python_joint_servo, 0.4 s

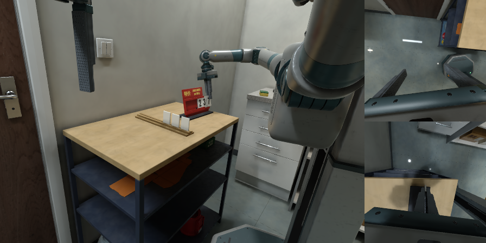R joints 114 71 -118 98 -73 95 -47, 485 -505 94, -24 8 -97, -92 31 26, 4. L joints -3 115 14 96 117 -97 12, 445 584 305, 0 0 -100, 0 -100 0, 128. Torso joints 644. Base. Camera 173 766 369, 34 -88 -33, -92 -38 7
right.servo_j([1.994, 1.244, -2.053, 1.709, -1.272, 1.664, -0.821])
right.gripper.move(0.004)
left.servo_j([-0.048, 2.015, 0.243, 1.678, 2.036, -1.694, 0.202])
left.gripper.move(0.128)
torso.move(0.644)
base.move(0.000, 0.000, 0.000)

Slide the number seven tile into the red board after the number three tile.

right.servo_j([1.975, 1.203, -2.041, 1.725, -1.257, 1.639, -0.769])
right.gripper.move(0.000)
left.servo_j([-0.049, 2.015, 0.244, 1.677, 2.037, -1.694, 0.202])
